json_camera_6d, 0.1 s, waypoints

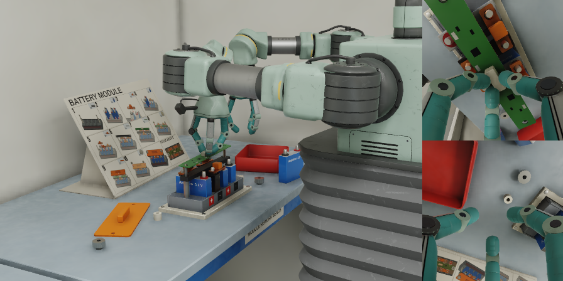R 102 -37 1787, 2 97 23, -50 21 -84, 39, tips 0 -27 146, 24 14 146, -24 14 146. L -6 24 1594, -6 96 28, -86 -19 46, 10, tips 0 17 145, 10 -6 143, -9 -6 143. Base. Camera 1392, -2 -97 -23
{"right": {"position": [0.102, -0.037, 1.787], "rotation": [0.867, 0.096, -0.489, -0.498, 0.211, -0.841], "gripper": 0.039, "thumb": [0.000, -0.027, 0.146], "index": [0.024, 0.014, 0.146], "middle": [-0.024, 0.014, 0.146]}, "left": {"position": [-0.006, 0.024, 1.594], "rotation": [-0.498, 0.212, -0.841, -0.865, -0.192, 0.464], "gripper": 0.010, "thumb": [0.000, 0.017, 0.145], "index": [0.010, -0.006, 0.143], "middle": [-0.009, -0.006, 0.143]}, "base": [0.000, 0.000, 0.000]}

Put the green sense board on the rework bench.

{"right": {"position": [0.102, -0.037, 1.787], "rotation": [0.873, 0.094, -0.479, -0.487, 0.216, -0.846], "gripper": 0.039, "thumb": [0.000, -0.027, 0.146], "index": [0.024, 0.014, 0.147], "middle": [-0.024, 0.014, 0.146]}, "left": {"position": [-0.020, -0.003, 1.557], "rotation": [-0.503, 0.214, -0.838, -0.862, -0.193, 0.468], "gripper": 0.000, "thumb": [0.000, 0.006, 0.140], "index": [0.011, 0.001, 0.142], "middle": [-0.009, 0.001, 0.142]}, "base": [-0.001, 0.000, 0.000]}
